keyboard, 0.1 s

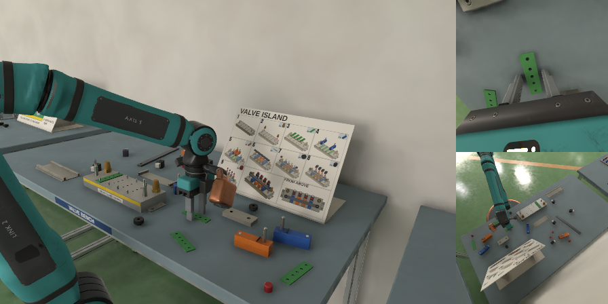R -75 457 826, 0 100 0, 58 0 81, 40. Camera 469, 1 31 95, 100 -4 0

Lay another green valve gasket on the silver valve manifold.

> a1 x26
